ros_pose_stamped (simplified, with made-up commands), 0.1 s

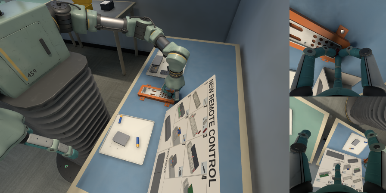R 374 -254 293, 0 0 -100, 0 100 0, 142, tips 0 -82 147, 71 41 147, -71 41 147. L 551 257 17, 0 0 -100, 46 89 0, 7, tips 0 11 132, 11 -7 132, -10 -4 131. Base. Camera 647 -253 598, -30 59 -75, 92 39 -6
right_pose: {position: {x: 0.3737, y: -0.2543, z: 0.2930}, orientation: {x: 0.000, y: -1.000, z: -0.001, w: 0.001}}
right_gripper: {position: 0.1421}
right_thumb: {thumb_x: 0.0000, thumb_y: -0.0818, thumb_z: 0.1467}
right_index: {index_x: 0.0707, index_y: 0.0408, index_z: 0.1467}
right_middle: {middle_x: -0.0707, middle_y: 0.0408, middle_z: 0.1467}
left_pose: {position: {x: 0.5513, y: 0.2568, z: 0.0171}, orientation: {x: -0.238, y: -0.971, z: -0.001, w: 0.000}}
left_gripper: {position: 0.0074}
left_thumb: {thumb_x: 0.0000, thumb_y: 0.0113, thumb_z: 0.1315}
left_index: {index_x: 0.0114, index_y: -0.0067, index_z: 0.1322}
left_middle: {middle_x: -0.0097, middle_y: -0.0044, middle_z: 0.1305}
base: {forward: 0.0000, left: 0.0000, turn_left: 0.000}

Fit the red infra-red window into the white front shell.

right_pose: {position: {x: 0.3740, y: -0.2541, z: 0.2929}, orientation: {x: 0.000, y: -1.000, z: -0.001, w: 0.001}}
left_pose: {position: {x: 0.5511, y: 0.2569, z: 0.0166}, orientation: {x: -0.238, y: -0.971, z: 0.000, w: 0.001}}
left_gripper: {position: 0.0059}
left_thumb: {thumb_x: 0.0000, thumb_y: 0.0123, thumb_z: 0.1315}
left_index: {index_x: 0.0094, index_y: -0.0057, index_z: 0.1312}
left_middle: {middle_x: -0.0097, middle_y: -0.0054, middle_z: 0.1315}
base: {forward: 0.0001, left: -0.0002, turn_left: 0.000}
